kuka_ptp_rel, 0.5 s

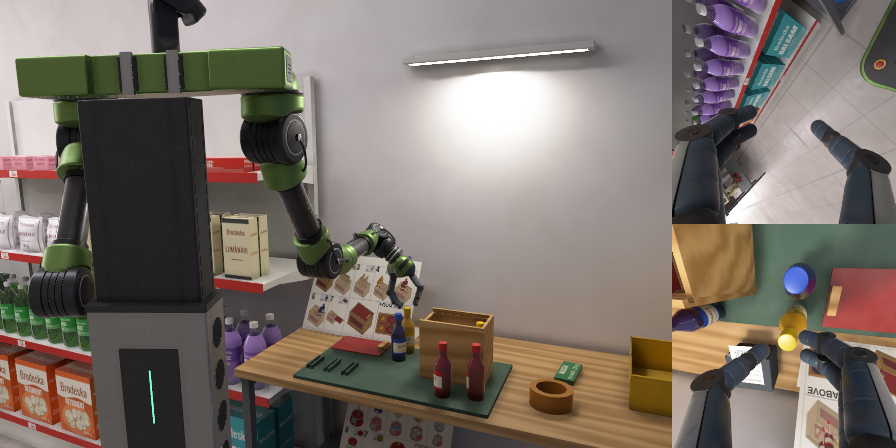R joints 23 24 72 -50 -87 -100, 543 -538 941, -5 -17 -98, 25 95 -18, 32, tips 0 -25 145, 12 24 146, -12 25 146. L joints 9 -43 142 0 -106 0, 256 247 968, 54 8 -84, -83 -12 -55, 59, tips 0 39 145, 12 -38 146, -12 -38 146. Torso joints 736. Base. Camera -1181 -481 1487, 98 10 -16, 9 -100 -3

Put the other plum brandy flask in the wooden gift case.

R: PTP_REL {A1 0.06, A2 0.20, A3 -2.65, A4 -0.15, A5 1.48, A6 1.70}
R: GRIP(10.2)
R: SET_thumb({thumb_x 0.0, thumb_y 9.1, thumb_z 0.4})
R: SET_index({index_x 0.0, index_y -8.8, index_z 0.4})
R: SET_middle({middle_x 0.0, middle_y -8.9, middle_z -0.1})
L: GRIP(59.7)
